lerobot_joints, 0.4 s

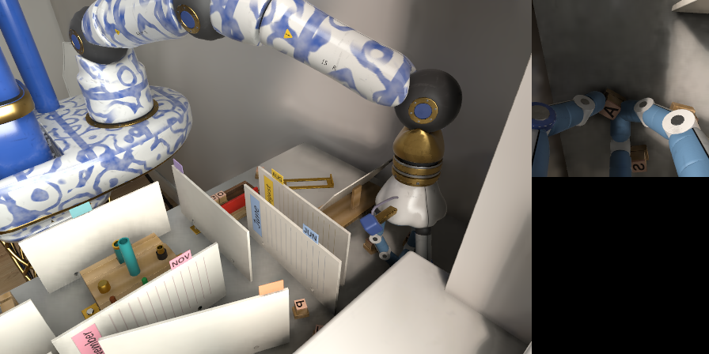R joints 81 69 15 44 -21 65 -127, 203 -641 24, -6 -9 -99, 51 85 -10, 9, tips 0 -23 147, 6 4 145, -6 3 145. Torso joints 474. Base. Camera -192 -813 470, 51 63 -59, 76 -65 -5
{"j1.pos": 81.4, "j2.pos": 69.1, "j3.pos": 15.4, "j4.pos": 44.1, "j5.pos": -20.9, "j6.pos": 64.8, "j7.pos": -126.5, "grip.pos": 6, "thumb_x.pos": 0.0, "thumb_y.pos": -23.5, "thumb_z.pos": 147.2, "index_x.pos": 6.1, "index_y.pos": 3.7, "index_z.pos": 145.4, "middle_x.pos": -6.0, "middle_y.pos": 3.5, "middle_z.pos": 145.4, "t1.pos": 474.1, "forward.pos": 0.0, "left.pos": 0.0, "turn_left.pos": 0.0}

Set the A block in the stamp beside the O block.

{"j1.pos": 81.9, "j2.pos": 66.2, "j3.pos": 15.4, "j4.pos": 48.7, "j5.pos": -21.2, "j6.pos": 61.7, "j7.pos": -126.1, "grip.pos": 0, "thumb_x.pos": 0.0, "thumb_y.pos": -15.8, "thumb_z.pos": 144.3, "index_x.pos": 0.7, "index_y.pos": 0.3, "index_z.pos": 142.4, "middle_x.pos": -0.4, "middle_y.pos": 0.3, "middle_z.pos": 142.3, "t1.pos": 474.1, "forward.pos": -0.2, "left.pos": 0.0, "turn_left.pos": 0.0}
